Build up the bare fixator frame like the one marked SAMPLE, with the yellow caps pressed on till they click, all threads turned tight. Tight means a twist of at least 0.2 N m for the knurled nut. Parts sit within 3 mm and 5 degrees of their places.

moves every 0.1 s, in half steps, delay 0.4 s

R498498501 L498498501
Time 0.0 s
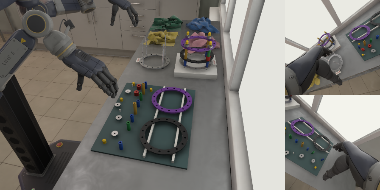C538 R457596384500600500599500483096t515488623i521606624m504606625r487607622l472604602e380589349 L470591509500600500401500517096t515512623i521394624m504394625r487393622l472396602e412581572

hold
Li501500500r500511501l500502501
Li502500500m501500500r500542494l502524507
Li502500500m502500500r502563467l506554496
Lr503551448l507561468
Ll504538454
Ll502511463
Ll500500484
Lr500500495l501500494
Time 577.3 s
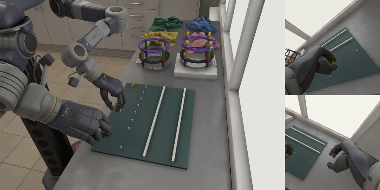C538 R463601345505594534599500483024t515527625i524566625m507567625r490540566l478539560e378604347 L466631404500600499401500513006t516462624i524441625m506442625r491459558l479459552e466575479

L545482596r500499499e512490595
L544482594500496500500e506488602
L542482595e497490601
L542480595500496500500e490488604
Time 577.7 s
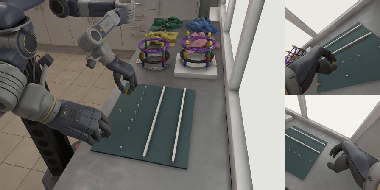C538 R462601344506594534599500483024t515527625i524566625m507567625r490540566l478539560e378604347 L476627425500600500401500511006t516463624i524441625m506443625r490458557l478458551e474573500

L545482596e481486599
L545482596502496499500e475486600
L543480597e467490592
L544480594500496500500e461494588
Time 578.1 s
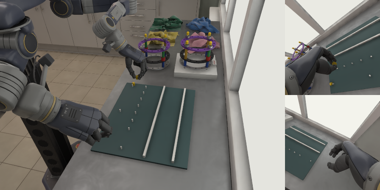C538 R462601344506594534599500483024t515527625i524566625m507567625r490540566l478539560e378604347 L487623445500600499400500508006t516463624i524441625m506443625r490457556l478458551e475570523

L545482596e455494584
L543482597500496500500e451494579
L543482597e450496571
L545482596502496499500e449498565
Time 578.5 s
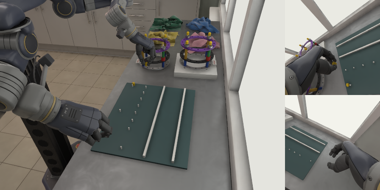C538 R462601344506594534599500483024t515527625i524566625m507567625r490540566l478539560e378604347 L497619466500600500400500506006t516463624i524441625m506443625r490457556l478458551e470568545

L544482594e452498555
Re501498497 L543482591500496500500e452496546
L539484586e457500538
L533494573499498498500e467506529
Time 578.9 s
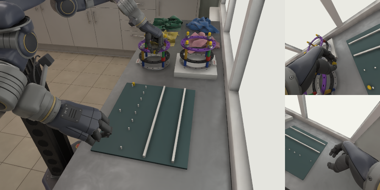C538 R462601345506594534599500483024t515527625i524566625m507567625r490540566l478539560e378604347 L507615487500600500400500503006t516463624i524441625m506443625r490457556l478458551e459566563

L526504556499498498500e477506518
L514518533
L504524514500498500500
L499516503
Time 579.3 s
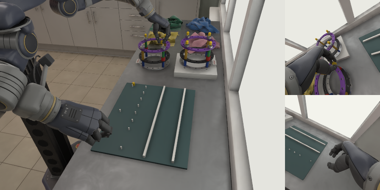C538 R462601345506594534599500483024t515527625i524566625m507567625r490540566l478539560e378604347 L517612506500600500400500501006t516463624i524441625m506443625r490457556l478458551e449566573

hold
hold
hold
hold
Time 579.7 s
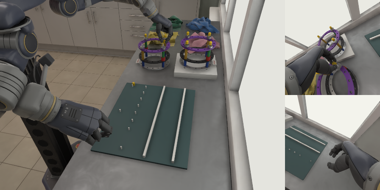C538 R462601345506594534599500483024t515527625i524566625m507567625r490540566l478539560e378604347 L520616512500600499400500500006t516463624i524441625m506443625r490457556l478458551e445568576

hold
L496500502
L492502501
L490502502
L492502501
L494504500t500489496m499505498
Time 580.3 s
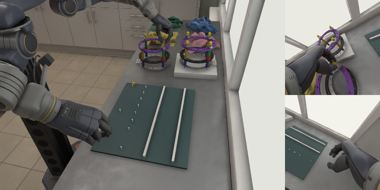C538 R462601345506594534599500483024t515527625i524566625m507567625r490540566l478539560e378604347 L520616512500600500400500500006t516463624i524441625m506443625r490457556l478458551e445569576

L496506502
L498506501
L498506501
L498506501t501493498i499505498m500503499
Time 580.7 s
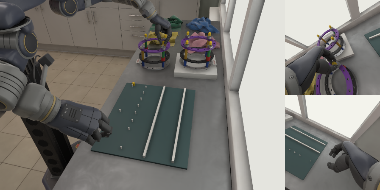C538 R462601345506594534599500483024t515527625i524566625m507567625r490540566l478539560e378604347 L519617512500600500400500500006t516463624i524441625m506443625r490457556l478458551e445569576

L499508503
L498506501
hold
hold
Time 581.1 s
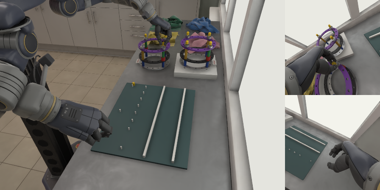C538 R462601345506594534599500483024t515527625i524566625m507567625r490540566l478539560e378604347 L519619512500600500400500500005t515462624i524441625m506442625r490457556l478458551e444570576

hold
hold
hold
hold
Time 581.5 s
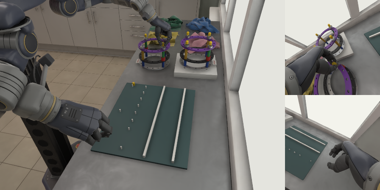C538 R462601345506594534599500483024t515527625i524566625m507567625r490540566l478539560e378604347 L519620512500600500400500500006t515463624i524442625m506442625r490457556l478458551e444571576

L496500500
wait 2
Lt501493498i499504499
Lt500497499i500502499m500502499
L498498501t500501500i500499500m500499500
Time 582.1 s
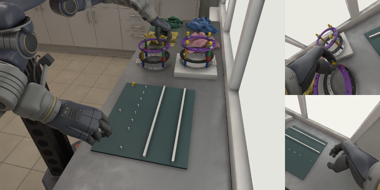C538 R462601345506594534599500483024t515527625i524566625m507567625r490540566l478539560e378604347 L519620512500600500400500500006t515463624i524442625m506442626r490457556l478458551e444571576

Lt500502500i500498500m500498500
Lt500503500i500497500m500497500
Lt500504500i500496500m500496500
Lt500509500i500492500m500492500r500500503l500501501
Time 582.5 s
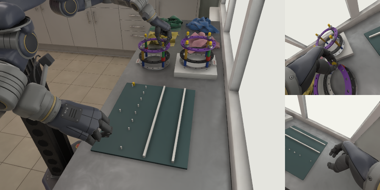C538 R462601345506594534599500483024t515527625i524566625m507567625r490540566l478539560e378604347 L519620512500600500400500500007t515463624i524441625m506442626r490457556l478458551e444571576

Li500495500m500494500r500501504l500502505
Li500498500r500502507l500501504
Lm501500500l500501503
Lr500499503l500500502
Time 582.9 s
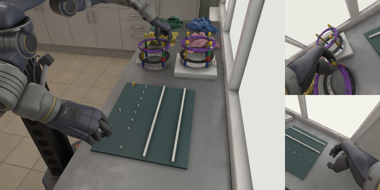C538 R462601345506594534599500483024t515527625i524566625m507567625r490540566l478539560e378604347 L519620512500600500400500500015t515467624i524437625m506438626r490457556l478458551e445571576

L496498502r500500502
L496494502r500500502l501500502
L498482501r500501502
L496470500500502500500l500500502e502482499
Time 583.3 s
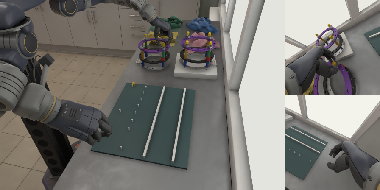C538 R462601345506594534599500483024t515527625i524566625m507567625r490540566l478539560e378604347 L519620512500600500400500500025t515473624i524433625m506433626r490459563l478460556e445571576

L483468485500506500500l500500502e504476498
L467476468500510500500r500500501
L452500453500512500500
L441526443500514500500l501501500
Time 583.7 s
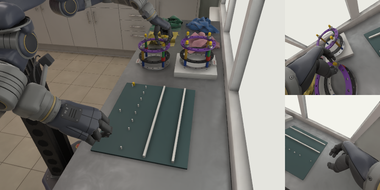C538 R462601345506594534599500483024t515527625i524566625m507567625r490540566l478539560e378604347 L518617512500600499400500500025t515473624i524434625m507433626r490459565l479460558e445570576

L437542438500514500500
L439544439500514500500e518520486
L439544439500514500500e524516479
L437544440500514500500
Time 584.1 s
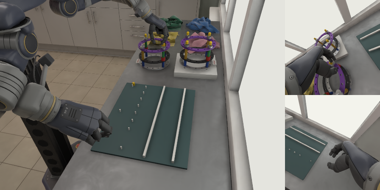C538 R462601345506594534599500483024t515527625i524566625m507567625r490540566l478539560e378604347 L511615504500600500400500508025t515473624i524434625m507433626r490459566l478460559e445567576

L437544440498514501500
L437544440498514501500
L441542443500514500500e533526460
L447540446500512500500
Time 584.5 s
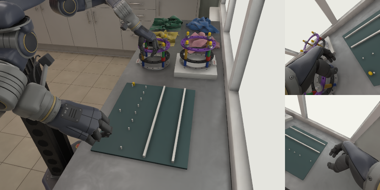C538 R462601345506594534599500483024t515527625i524566625m507567625r490540566l478539560e378604347 L497625490500600500402500518025t515473624i524434625m507433626r490460566l479461559e449572573

L458540461500510500500
L470542476500508500500
L484538487
L492530497500502500500
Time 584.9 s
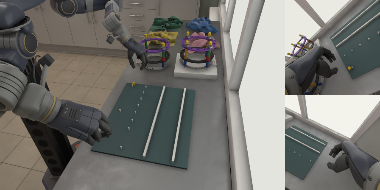C538 R462601345506594534599500483024t515527625i524566625m507567625r490540566l478539560e378604347 L484634477500600500404500529025t515473624i524434625m507433626r490460566l479461559e455579565

L496516502500502500500
hold
hold
hold
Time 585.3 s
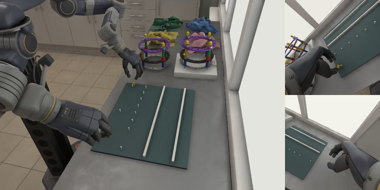C538 R462601344506594534599500483024t515527625i524566625m507567625r490540566l478539560e378604347 L479643472500600500406500533025t515473624i524434625m507433626r490460566l479461559e458586560

hold
hold
L502498504
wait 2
L498500501
hold
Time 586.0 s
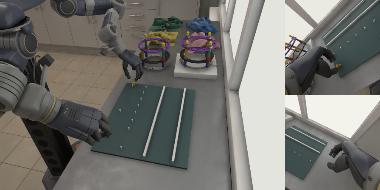C538 R462601344506594534599500483024t515527625i524566625m507567625r490540566l478539560e378604347 L479644472500600500406500534025t515473624i524434625m507433626r490460566l479461559e458587560

L496506502
L495524504e498504501
L495538504
L497536503
L499526503
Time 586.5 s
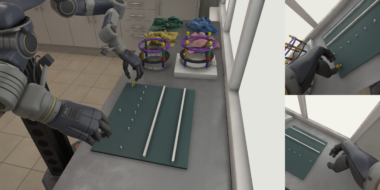C538 R462601344506594534599500483024t515527625i524566625m507567625r490540566l478539560e378604347 L479645472500600500406500534025t515473624i524434625m507433626r490460566l479461559e458587560

L499514503
hold
hold
hold
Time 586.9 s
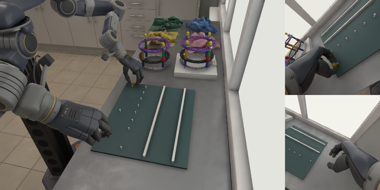C538 R462601344506594534599500483024t515527625i524566625m507567625r490540566l478539560e378604347 L479652472500600500406500534025t515473624i524434625m507433626r490460566l479461559e457589560

hold
Lt500495500i500504500m500506500
hold
Lt500495500i500504500m500506499
Lt500495500i500504500m500506499
Lt500496500i500504500m500505500
Lt500496500i500504500m500504500
